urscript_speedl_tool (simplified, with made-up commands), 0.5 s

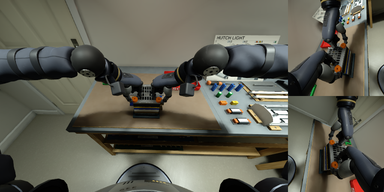R 64 313 265, 0 100 0, -85 0 52, 10, tips 16 29 124, 15 65 125, 6 45 65, -10 42 58, -21 41 52. L -41 312 269, 0 100 0, -79 0 -61, 10, tips 14 -29 124, 16 -64 125, 7 -45 63, -10 -42 57, -22 -42 51. Base. Head 0 48. Camera 466, 0 74 67, 100 0 0

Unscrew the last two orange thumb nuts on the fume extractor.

right: speedl(in_tool([0.000, -0.001, 0.000, 0.00, 0.01, -1.75]), a=5)
right: rq_move(255)
right: set_thumb([-0.001, 0.010, -0.003])
right: set_index([0.001, -0.009, -0.004])
right: set_middle([0.000, 0.000, -0.002])
right: set_ring([0.000, 0.001, -0.002])
right: set_little([-0.001, 0.002, -0.002])
left: speedl(in_tool([-0.001, -0.001, 0.000, 0.00, 0.00, -1.76]), a=5)
left: rq_move(255)
left: set_thumb([0.000, 0.000, 0.000])
left: set_index([0.000, 0.000, 0.000])
left: set_middle([0.000, 0.000, 0.000])
left: set_ring([-0.002, -0.001, -0.001])
left: set_little([0.000, 0.000, 0.000])
set_base([0.000, 0.000, 0.000])
set_head([0.00, 0.00])
